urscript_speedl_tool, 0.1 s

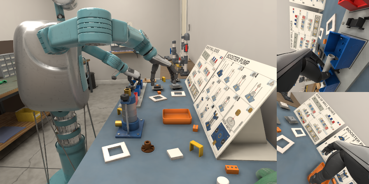R 100 229 816, 0 100 0, 98 0 22, 85, tips 15 -3 124, 21 97 125, 4 96 125. L -39 325 1158, 7 82 56, -99 0 13, 6, tips 16 -31 124, 16 -60 126, 6 -45 63. Base. Camera 382, -2 31 95, 100 7 0

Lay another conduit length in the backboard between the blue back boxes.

speedl(in_tool([0.000, 0.000, 0.000, 0.00, 0.00, 0.00]), a=5) # right
rq_move(29) # right
set_thumb([0.000, 0.000, 0.000]) # right
set_index([0.000, 0.000, 0.000]) # right
set_middle([0.000, 0.000, 0.000]) # right
speedl(in_tool([0.014, -0.001, 0.021, 0.00, 0.00, 0.00]), a=5) # left
rq_move(255) # left
set_thumb([0.000, 0.000, 0.000]) # left
set_index([0.000, 0.000, 0.000]) # left
set_middle([0.000, 0.000, 0.000]) # left
set_base([0.000, 0.000, 0.00])
